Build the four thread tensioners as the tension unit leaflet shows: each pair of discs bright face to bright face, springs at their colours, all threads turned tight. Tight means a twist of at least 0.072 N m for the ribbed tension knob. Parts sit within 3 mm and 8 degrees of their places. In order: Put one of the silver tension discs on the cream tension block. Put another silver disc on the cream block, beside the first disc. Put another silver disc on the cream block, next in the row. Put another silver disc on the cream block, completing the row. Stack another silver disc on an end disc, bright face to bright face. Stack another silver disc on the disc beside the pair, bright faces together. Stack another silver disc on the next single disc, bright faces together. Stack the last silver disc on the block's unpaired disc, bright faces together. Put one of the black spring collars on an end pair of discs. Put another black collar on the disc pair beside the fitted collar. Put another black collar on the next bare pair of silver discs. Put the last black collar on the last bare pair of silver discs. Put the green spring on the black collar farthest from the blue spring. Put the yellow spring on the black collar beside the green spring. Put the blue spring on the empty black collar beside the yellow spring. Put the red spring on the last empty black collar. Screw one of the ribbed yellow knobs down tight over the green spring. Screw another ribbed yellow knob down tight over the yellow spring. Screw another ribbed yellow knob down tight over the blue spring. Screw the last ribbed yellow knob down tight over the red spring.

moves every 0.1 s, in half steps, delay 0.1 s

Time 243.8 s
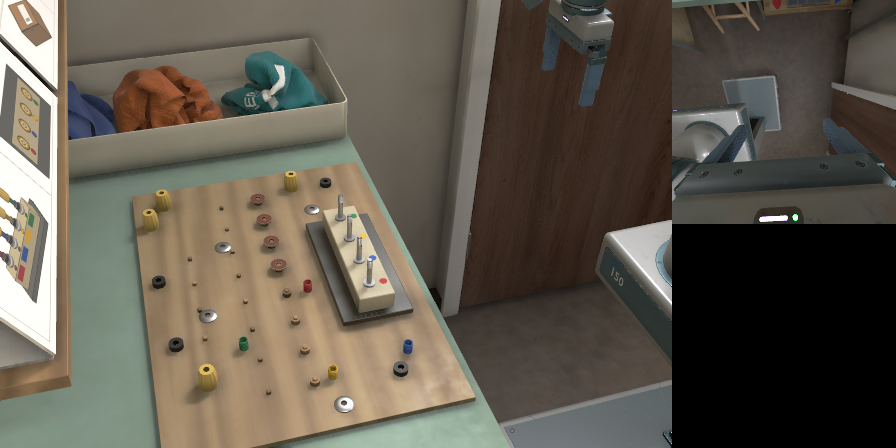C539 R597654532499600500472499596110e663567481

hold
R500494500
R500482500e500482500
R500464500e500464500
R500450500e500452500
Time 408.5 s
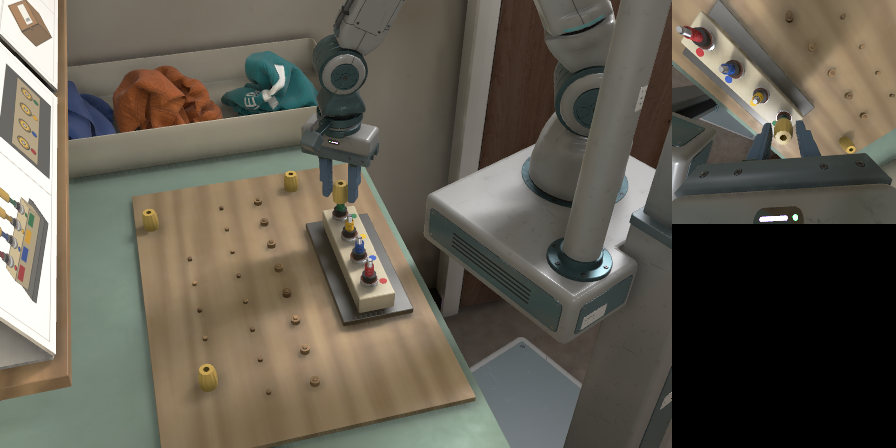C539 R506689506500600500402500520033e555558517

R500500500498382501500
R500500500498382501500
R500500500498382501500e498506530
R500500500498382501500
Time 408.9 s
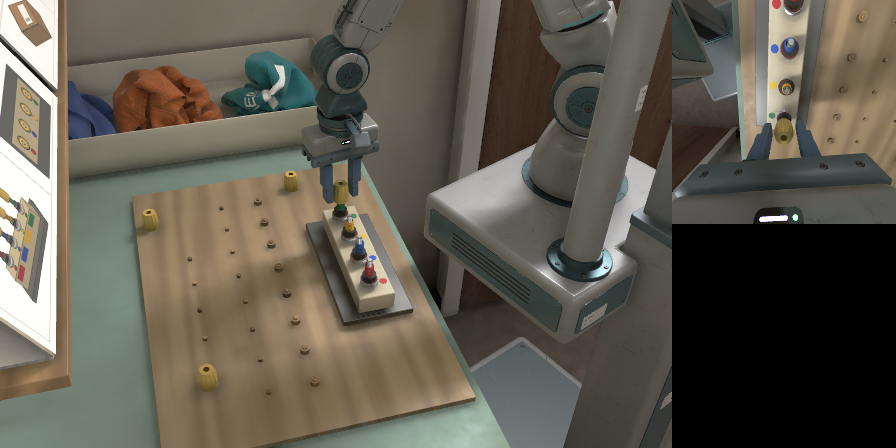C539 R506689506500600500419500441033e555560524

R500500500500382500500
R498500501498382501500
R498500501498382501500
R501498502498384501500
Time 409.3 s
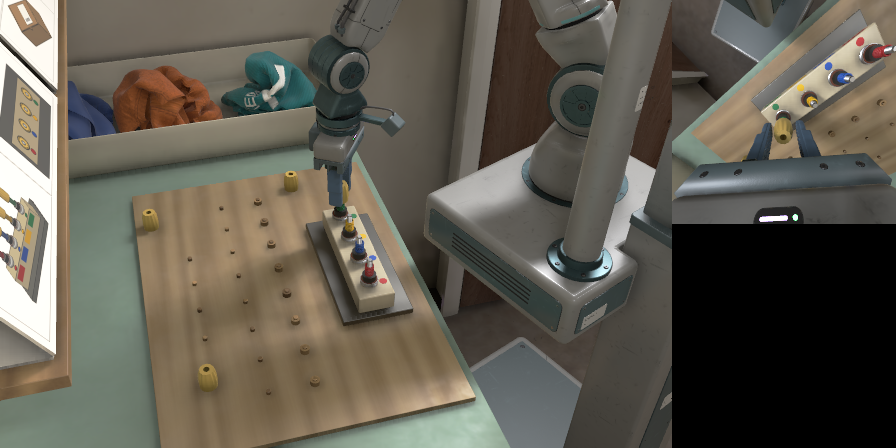C539 R506689507500600500489500401033e554562532

R502500499498388501500e498524562
R502500499498398501500e496538584
R498500501498434501500e496532570
R498498501
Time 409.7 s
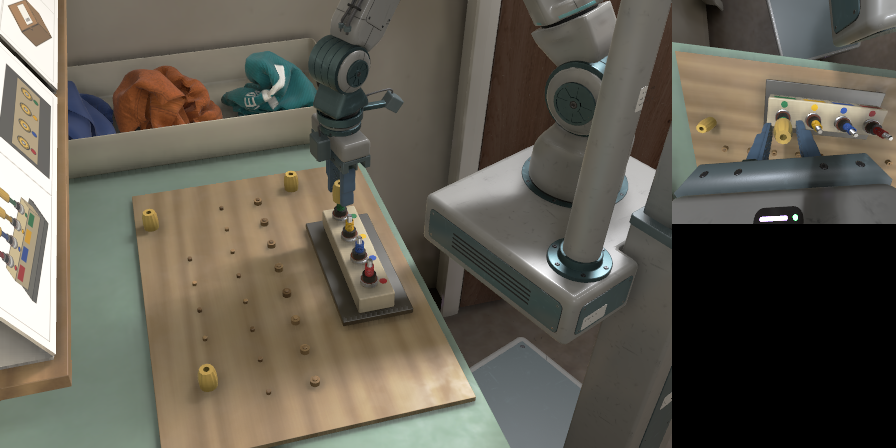C539 R506689507500600500553500415033e553568546

hold
R502500499500502500484
hold
hold
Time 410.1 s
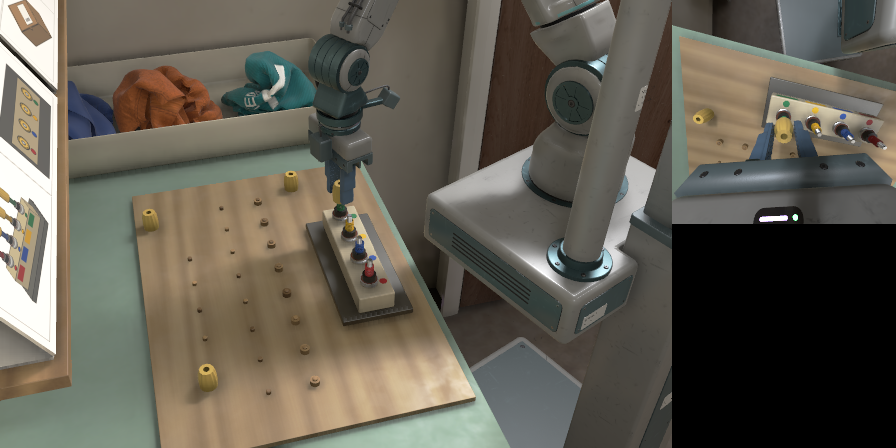C539 R506689506500600500555500416024e553568546

R500500500500500500500
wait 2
R500500500500528500504e499506510
R500500500500558500500
R500500500502586499500
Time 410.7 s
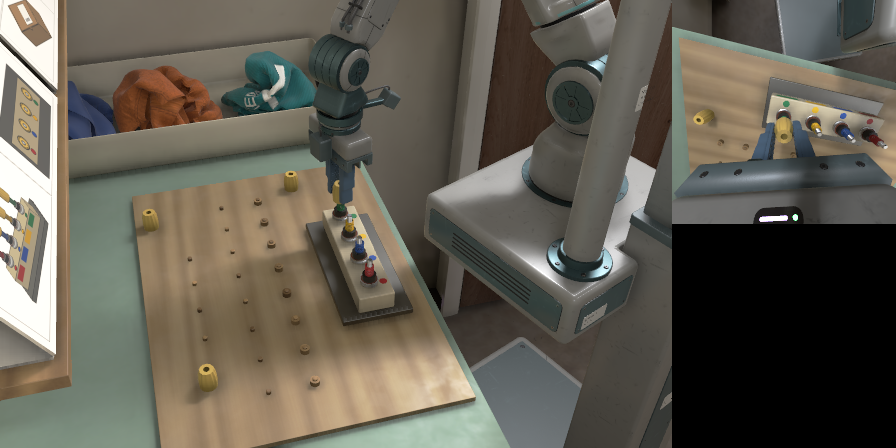C539 R506689507500600500544500410024e553568547

R500500500502604499500
R502502499502614499500
R502502499502616499500
R502502499502616499500e502480446
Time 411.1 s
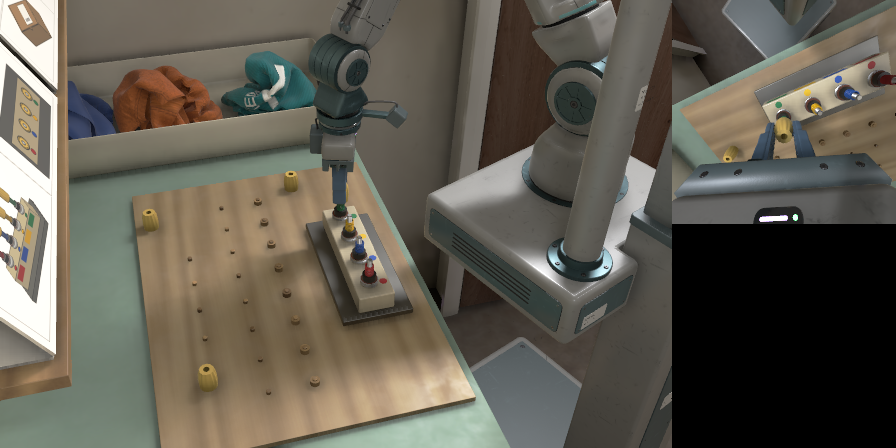C539 R506689507500600500474499403024e554564538

R502502499501616497500
R502502499501616497500
R502502499501616497500
R502502499503614498500
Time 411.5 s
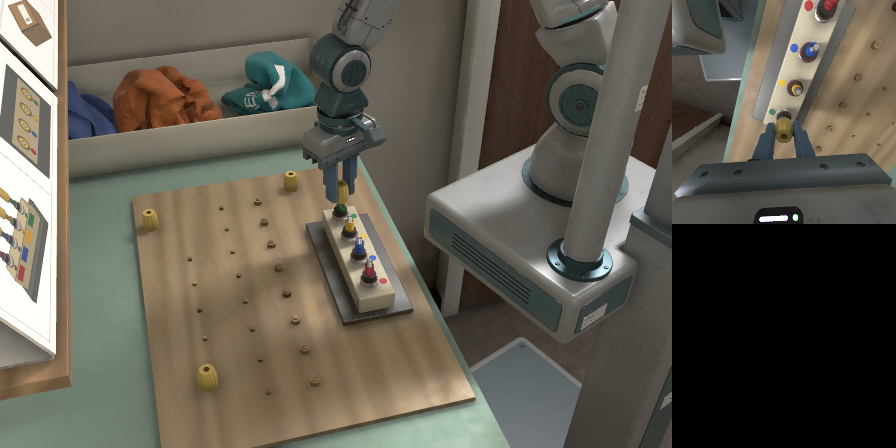C539 R506689507499600499412499453024e555561529

R502502499502614496500
R502502499501616497500
R499502498501616497500
R499502498501616497500
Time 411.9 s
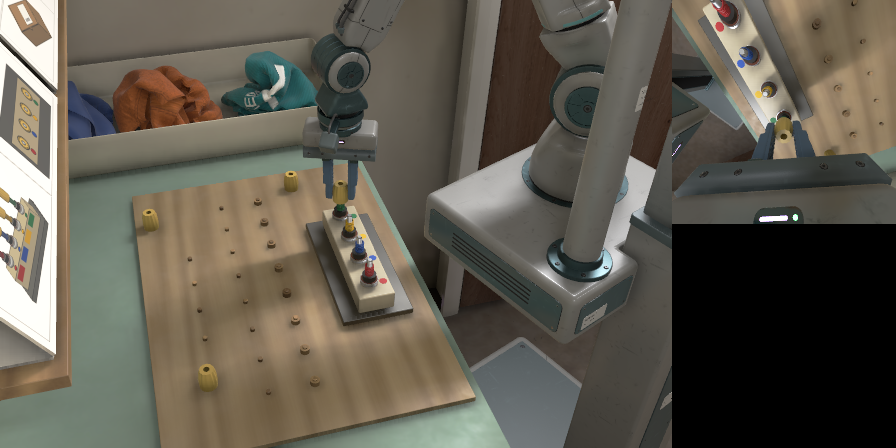C539 R506689507499600500402499521024e555559523

R499502498501616497500
R499502498502616499500
R499504498502616499500
R499504498502616499500
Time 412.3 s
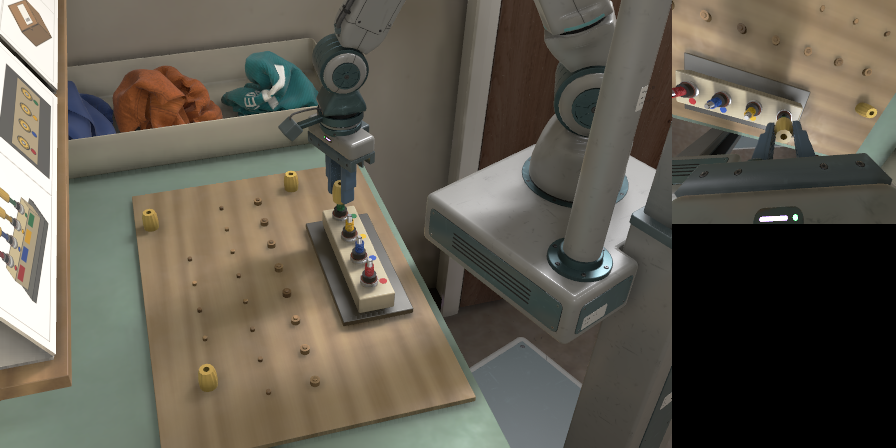C539 R506689507500600500457500590024e555558514

R498504501502616499500
R498504501502616499500
R498504501502616499500
R498504501503616501500
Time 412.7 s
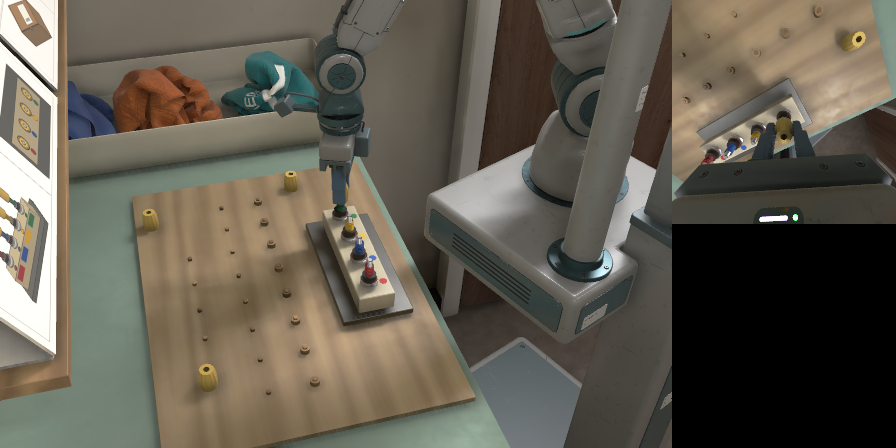C539 R506689506500600499536501593024e555558508

R498504501503616501500
R499504503502614499500
R499504503502614499500
R499504503502616499500
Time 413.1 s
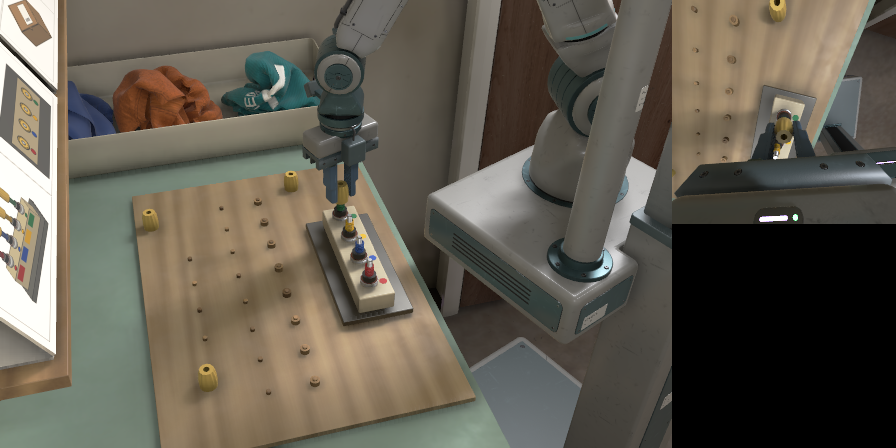C539 R506689506499600499592501539024e555558502

R499504503503616498500
R499504503503616498500
R499504503502616499500
R499504503502616499500
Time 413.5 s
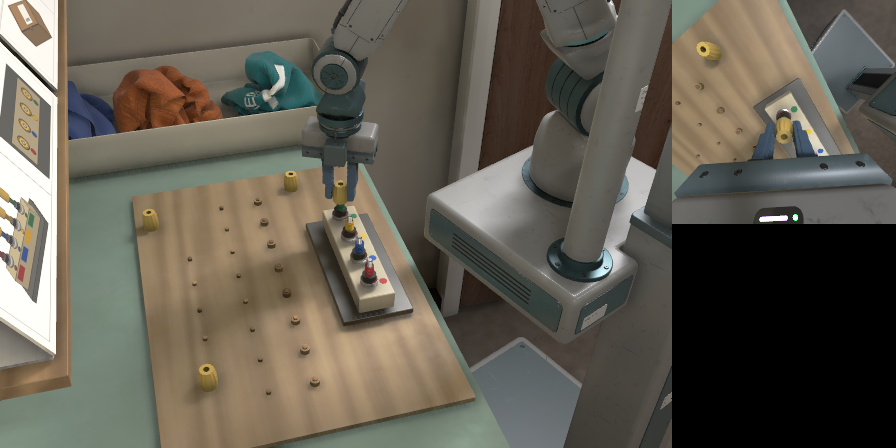C539 R506689506500600500592500460024e555559496

R501504504502616499500
R502504503502616499500e496512455
R502504503502614499500
R502504503502602499500
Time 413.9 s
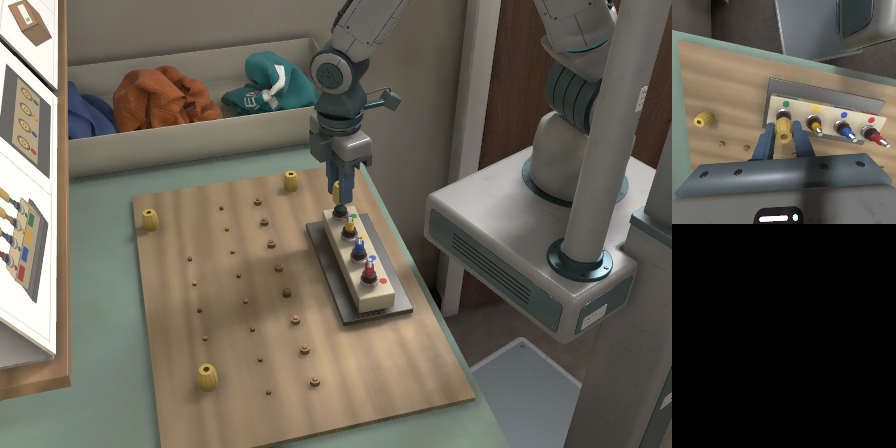C539 R506689506499600499534499406024e555561488

R501504502502584499500
R501504502502556499500
R501504502502532499500
R501504502502514499500
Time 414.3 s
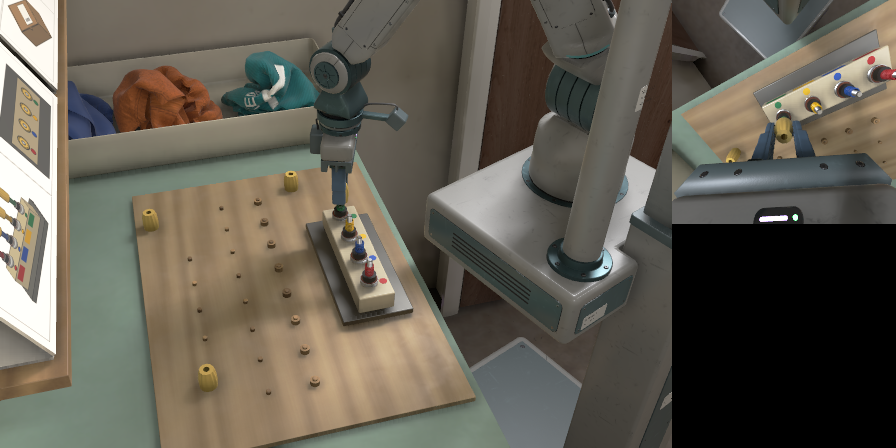C539 R506689506499600499486499401024e555562483

hold
hold
R501504502500500500510
hold
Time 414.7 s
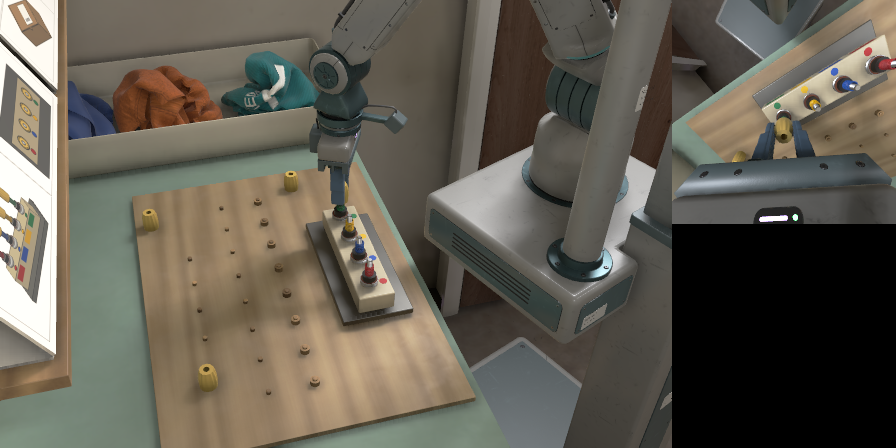C539 R506689506499600500480500402024e555562483

hold
R501500502
hold
hold
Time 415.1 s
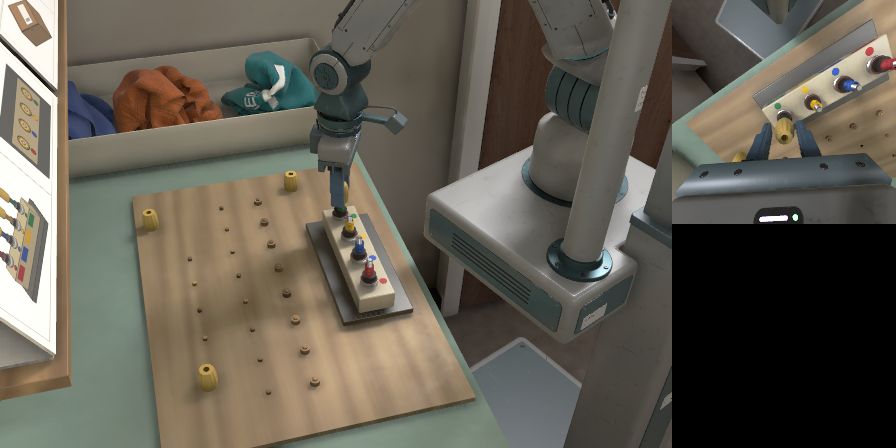C539 R506690507499600500480500402034e555562483

hold
R500488500500488500500
R500476500500474500500
R500468500500464500500
R500468500499460498503
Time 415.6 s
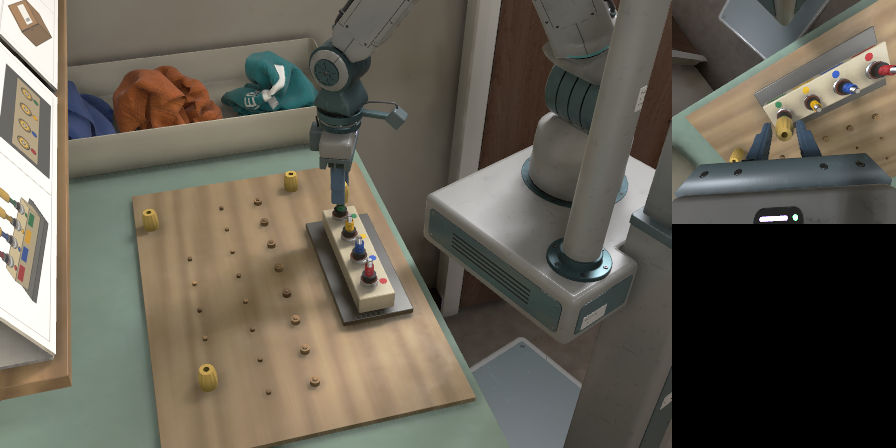C539 R506687506499600500488500401034e557561484

R498466501499458498500
R497466507500458500500
R493470512500460500500
R489476517500460500500
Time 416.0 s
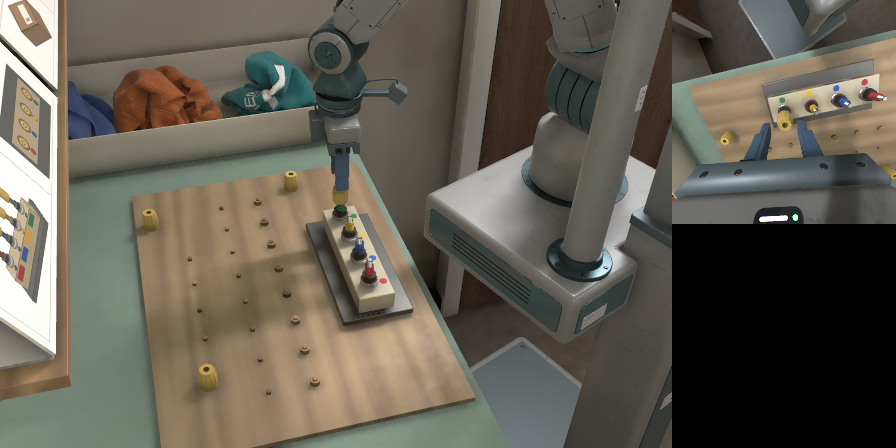C539 R506680507500600500521500402037e562557489

R486488522500460500500
R483496525500460500500
R483504528500460500500
R484510527500460500500
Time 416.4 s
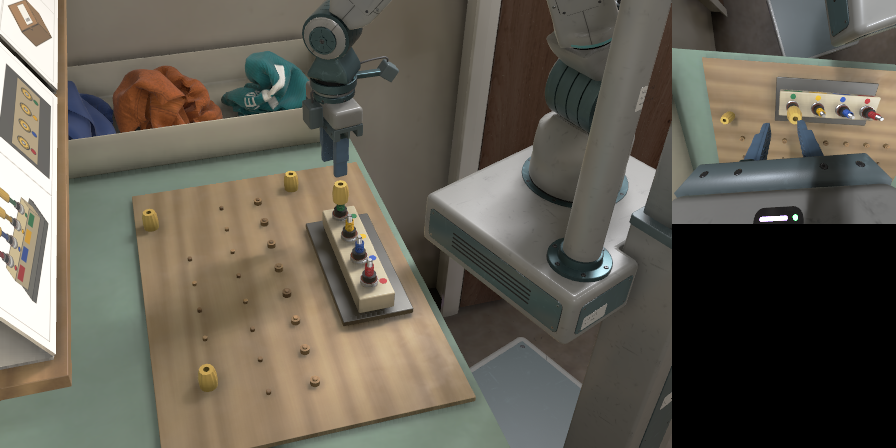C539 R503678512500600500547500412037e560557492

R484514527500460500500
R483516525500460500500
R485518524498460501500
R485516524498460501500
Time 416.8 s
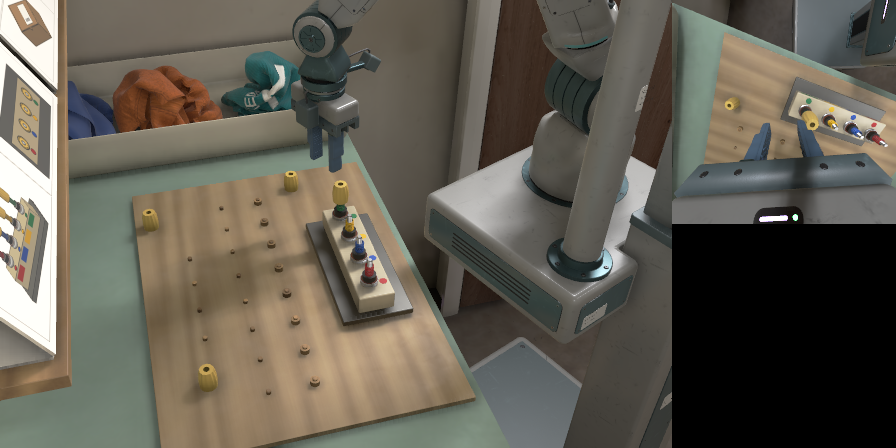C539 R499680517500600500570500428037e555559496

R485516524500460500500
R485516524500458500500
R485516524500458500500
R484516527498460501500
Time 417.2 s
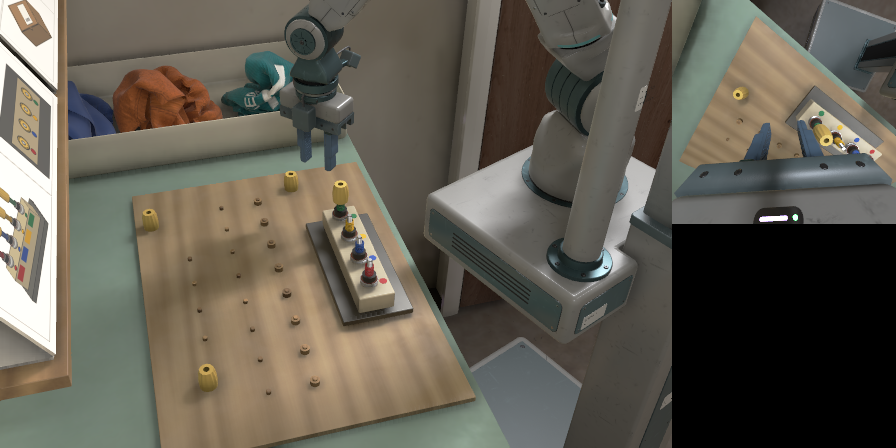C539 R496683521500600500586500448037e552560499

R483516525498460501500
R485516524500460500500
R485516524500460500500
R485518524500460500500
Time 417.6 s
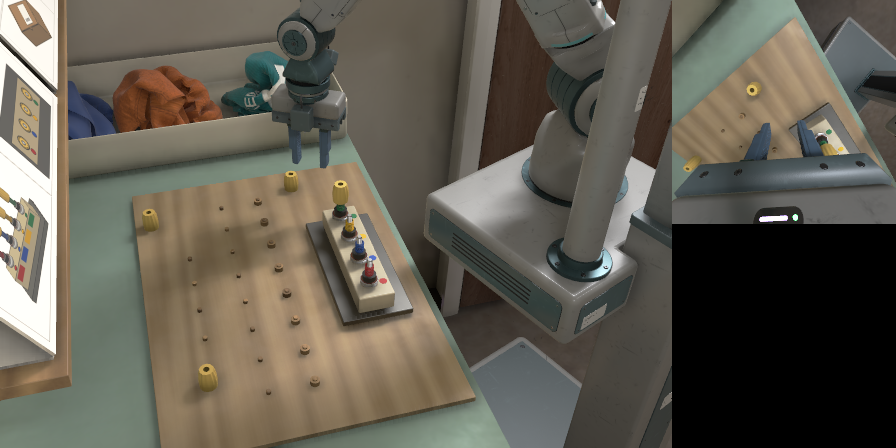C539 R493687527500600500598500478037e546563505

R483516525498460501500
R485516524500460500500
R485516524500460500500
R485518524500460500500
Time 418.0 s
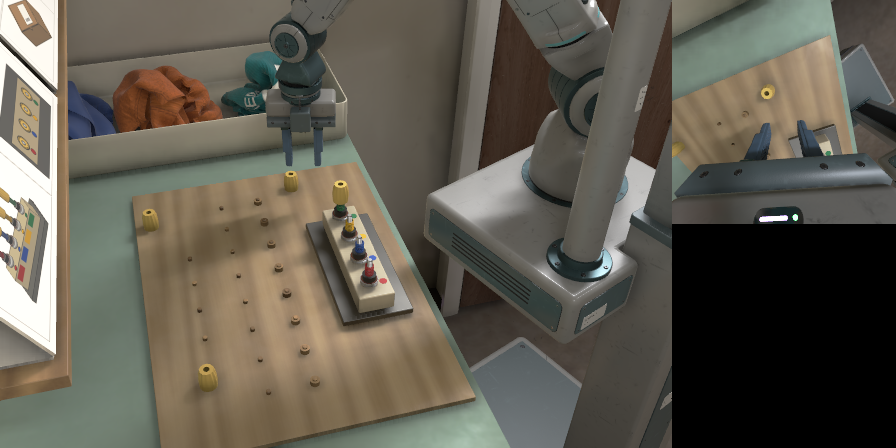C539 R490690532500600500600500506037e542566511

R486518526498460501500
R485518524498460501500
R487518523500460500500
R486518522500460500500
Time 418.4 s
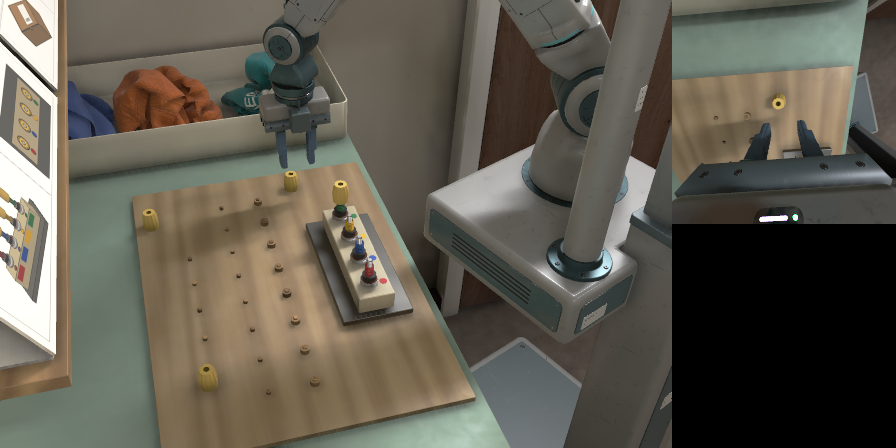C539 R487694537500600500594500534037e539569517

R487520520498460501500
R489522519498462501500
R493518514501468502500
R496514505500476500500
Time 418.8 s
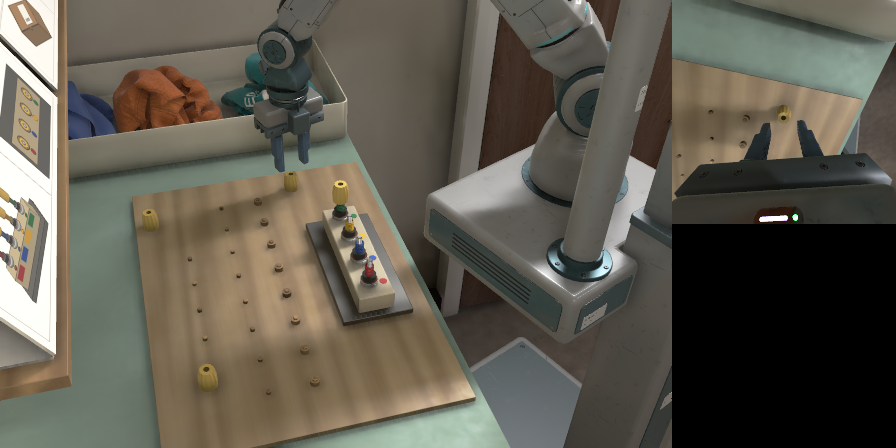C539 R484698541500600499583500556037e537572521

R500508500500486500500
hold
hold
hold
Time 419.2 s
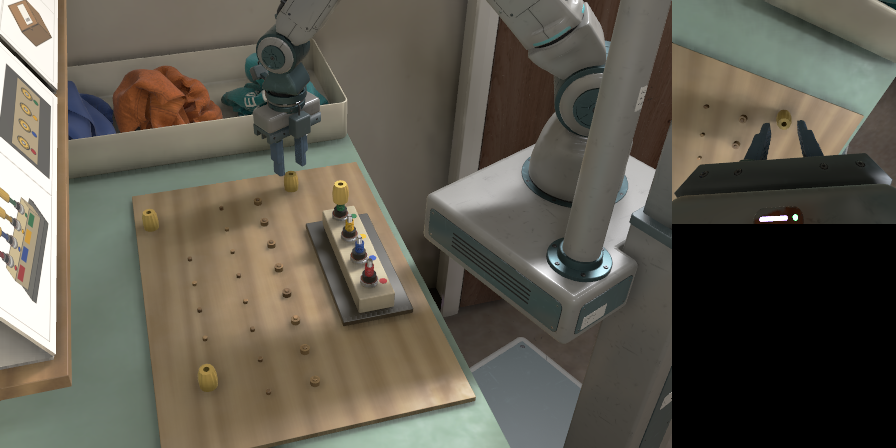C539 R484700542500600500576500565037e535573523

R500516500
R501532502
R501540502500498500500
R499536503
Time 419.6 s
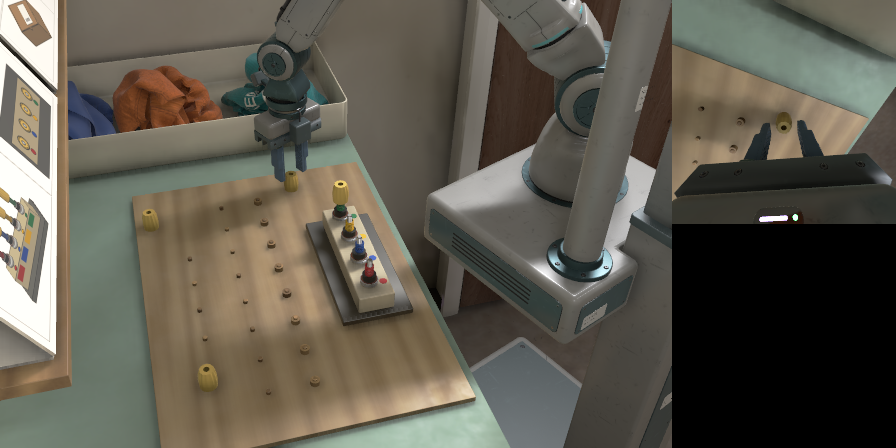C539 R484704542500600500576500565037e534575523

R500526500
R499516498
R499508498
hold
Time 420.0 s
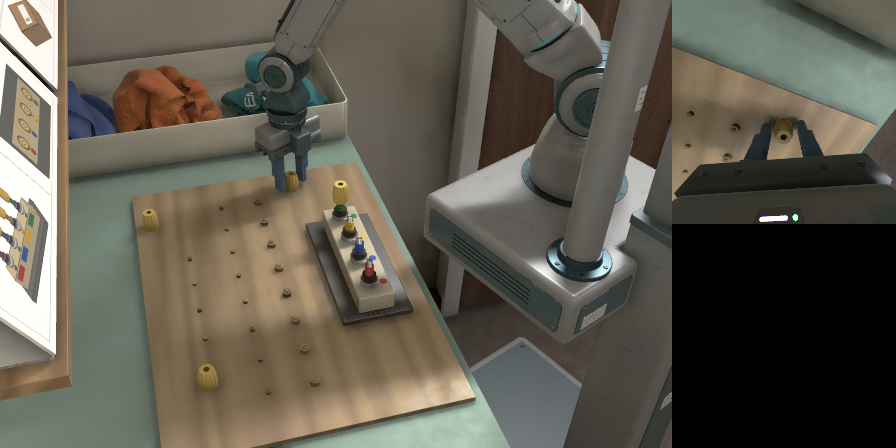C539 R484709542500600500575500566037e531578524

R500500500
R500498500500500500480
hold
hold
